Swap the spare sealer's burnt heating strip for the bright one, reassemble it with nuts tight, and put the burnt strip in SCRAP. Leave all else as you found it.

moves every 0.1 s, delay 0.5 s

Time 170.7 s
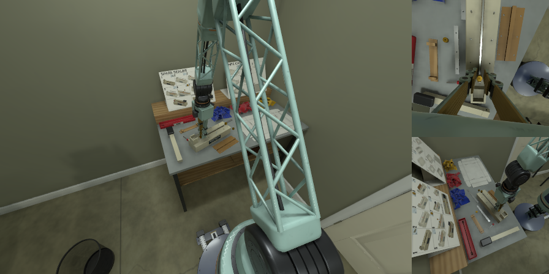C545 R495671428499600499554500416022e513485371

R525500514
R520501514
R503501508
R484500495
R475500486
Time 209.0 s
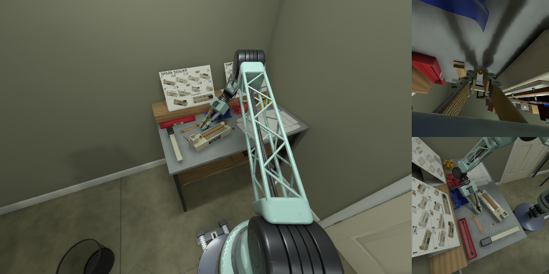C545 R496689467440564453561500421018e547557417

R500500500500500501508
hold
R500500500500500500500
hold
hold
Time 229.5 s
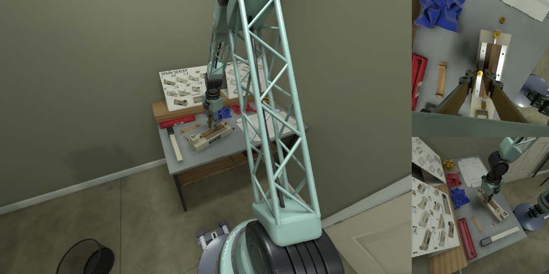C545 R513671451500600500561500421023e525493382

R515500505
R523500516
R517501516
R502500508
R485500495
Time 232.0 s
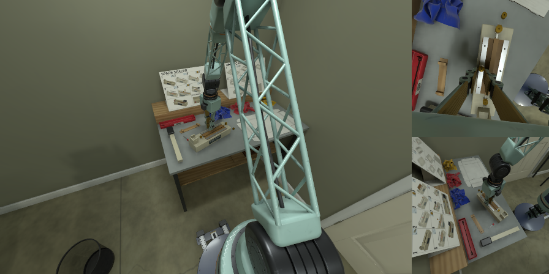C545 R508672447501600501561500421022e521491379

R477500484
R482500484
R498500492
R515500505
R523500516
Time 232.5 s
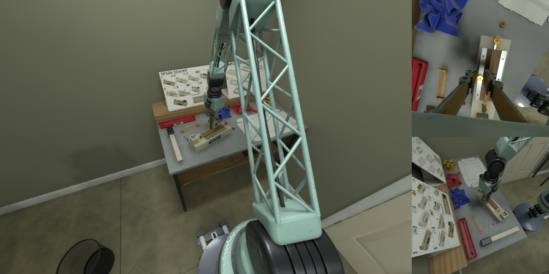C545 R512672451500600500561500421022e524493381

R518501516
R502501508
R485500495
R477500484
R483500484
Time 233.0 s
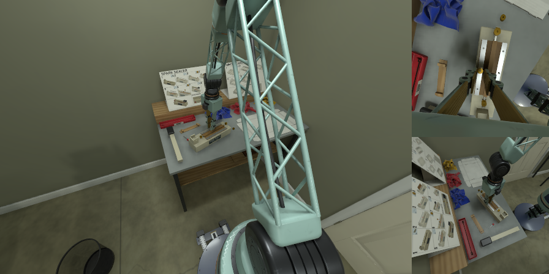C545 R512671451500600501561501421023e525492381

R497500492
R515500505
R524500516
R518500516
R503501508
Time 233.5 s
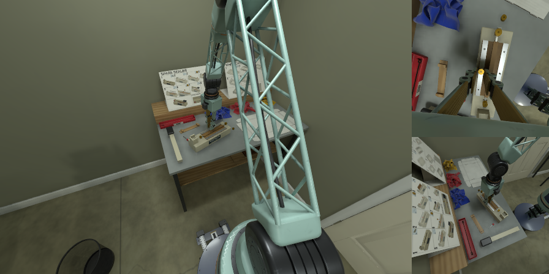C545 R508671448501600501561500421022e521491380

R485500495
R477500484
R482500484
R496500491
R508501501
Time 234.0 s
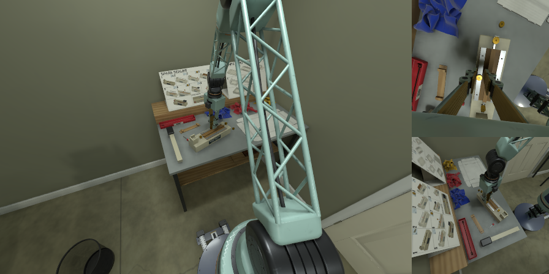C545 R513671453499600500561500421022e526493382

R511500510
R509500509
hold
R500500500
hold
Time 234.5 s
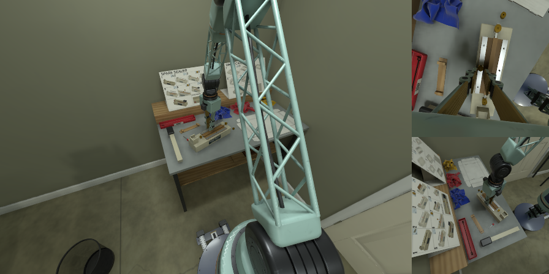C545 R509671448500600501562501421023e522491379

R500500500500502500500
R500500500500507500500
R500500501500512500500
R500500501500509500500
hold
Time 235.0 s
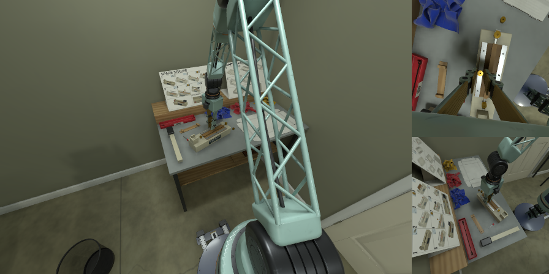C545 R511672450500600500561500421022e523492381

hold
R500500500500500500478
hold
hold
hold
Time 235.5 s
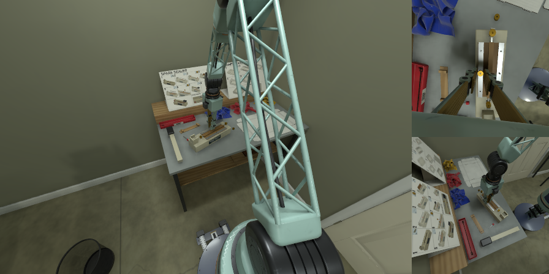C545 R511672450500600500551500414022e523492381

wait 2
R500500500500514500500
R500500500500528500500
R500500500500534500500
R500500500500534500500
R500500500500534500500
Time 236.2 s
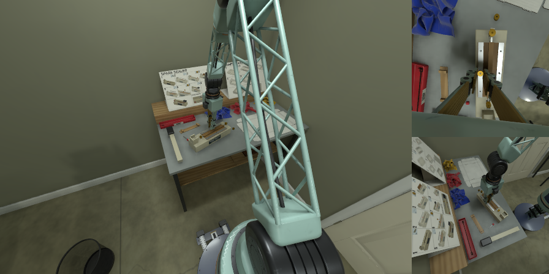C545 R511672450500600500551500414017e524492381

R500500500500534500500
R500500500500534500500
R500500500500532500500
R500500500500520500500
hold
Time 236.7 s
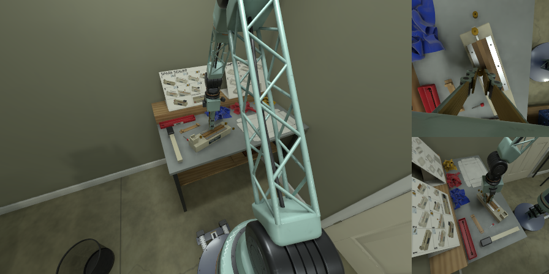C545 R511672450500600500502500400018e523492381

hold
R500500500500501500510
R500500500500501500507
hold
hold
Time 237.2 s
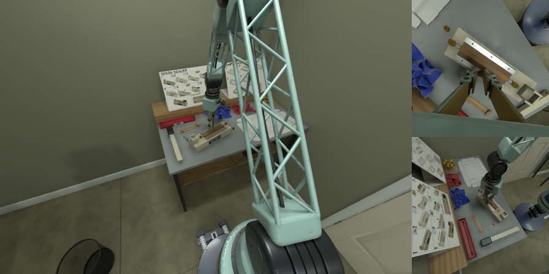C545 R511672450500600500454500411018e523492381

hold
hold
R501496500
R503492501500498500505
R510488504500493500500
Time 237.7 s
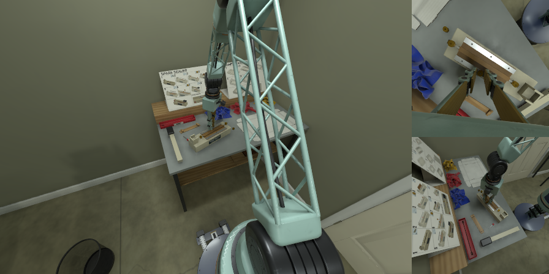C545 R511672450500600500454500411025e523492381

R519487507500486500500
R531489512500478500500
R540492516500471500500
R546497518500468500500
R547499517500467500500
R547501517500467499500
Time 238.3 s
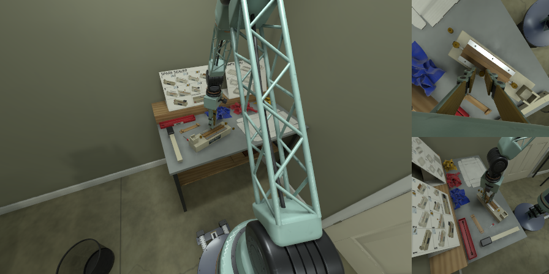C545 R515667452500600500464500407030e527490379

R545505517501469499500
R540514516501472499500
R533524513501477499500
R524536510501483498500
R517540507501488498500
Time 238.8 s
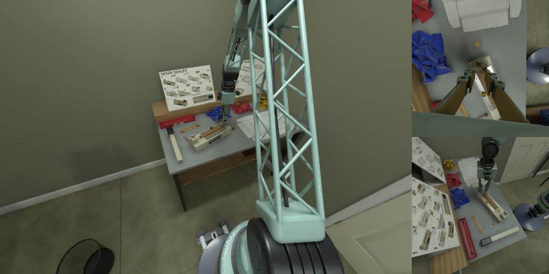C545 R539665461499600500521500402030e542492383

R510533504501492498500
R506522502502496499500
R502509501502498499500
R500504500
hold
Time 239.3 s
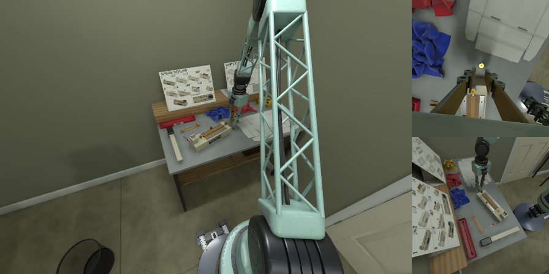C545 R555679467499600499558500418030e552504392

hold
R500502500
R500505500
R500509500
R499511499
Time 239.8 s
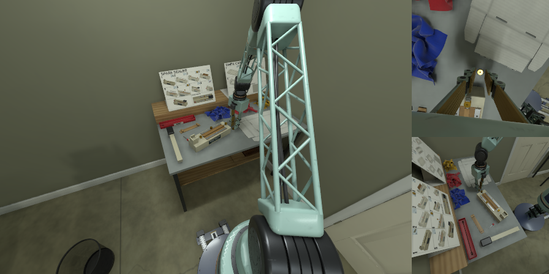C545 R556685468500600500561500421030e553508395

R499509499
R500506500
hold
R500501500
R500500500500500500480
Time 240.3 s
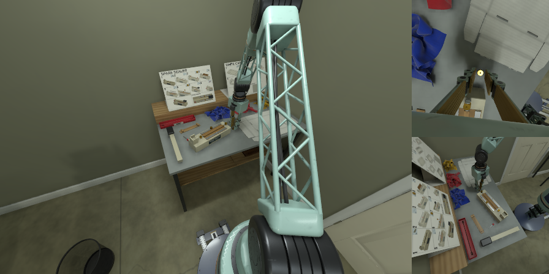C545 R556688468500600500561500421030e552510396

hold
hold
hold
hold
hold
hold
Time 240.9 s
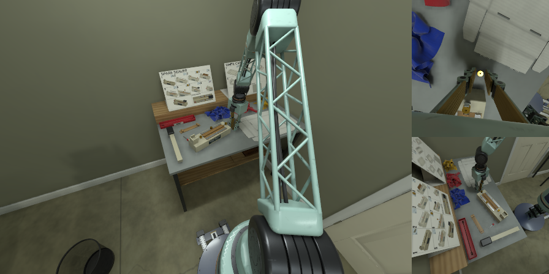C545 R556690468500600500561500421030e552511397

R500500500500500500492
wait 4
R500497500
R500492500
R500481499
R499471499
R496462497
R492459494
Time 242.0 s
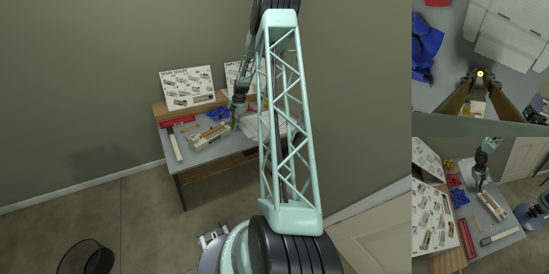C545 R556690468500600500561500421018e552511397

R484462486
R475469479
R466481472
R460491468
R457498466
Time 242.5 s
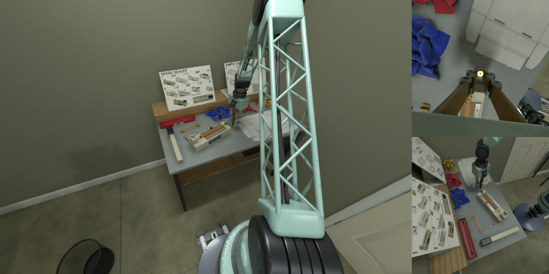C545 R555676467500600501561501421018e551499388

R458501465
R460505466
R465508471
R475508480
R485507487
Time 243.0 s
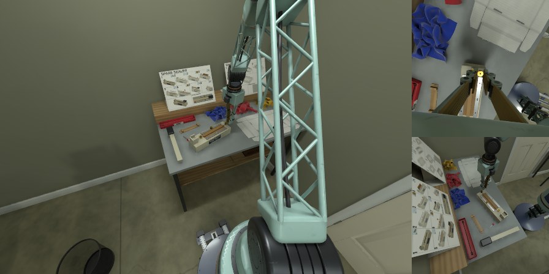C545 R539664453501600502561501421018e539486377

R493504495
R498502499
hold
hold
hold
